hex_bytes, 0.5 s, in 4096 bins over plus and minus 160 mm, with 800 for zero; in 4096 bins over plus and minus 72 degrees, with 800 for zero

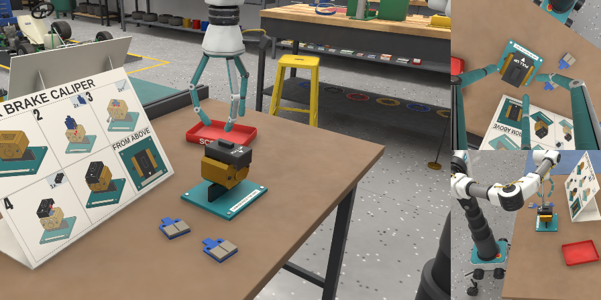R 0 324 793, 0 100 0, -60 0 -80, 74, tips 0 -72 199, 25 15 200, -25 15 200. Base. Camera 527, 1 44 90, 100 -2 0

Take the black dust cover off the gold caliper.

8077EF938800800800946800800800800800800800800800800800800
